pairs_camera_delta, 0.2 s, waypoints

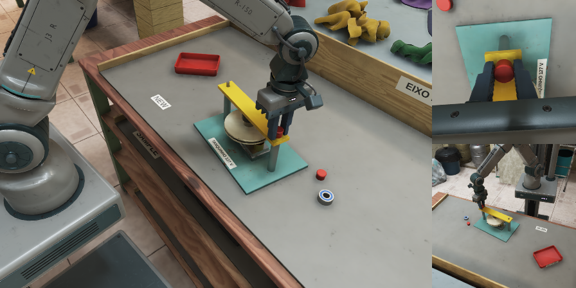R 143 -29 751, 0 71 70, -88 34 -34, 23. Base. Camera 661, 0 -71 -70

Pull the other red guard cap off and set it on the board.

position x=+0 y=-13 z=-13 rotation rx=+0.1 ry=+0.2 rz=-0.1 grip=-23
